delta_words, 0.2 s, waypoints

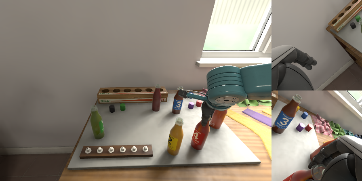R 257 307 337, 4 100 4, 62 -5 78, 19, tips 15 29 124, 24 62 125, 6 63 125. L -404 140 178, 0 100 0, 2 0 -100, 96, tips 15 12 123, 21 -106 124, 4 -106 125. Base. Head -1 28. Camera 463, 0 48 88, 100 0 0

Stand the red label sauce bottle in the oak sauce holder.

R right 0 close 15t501511497i499494499m500495498
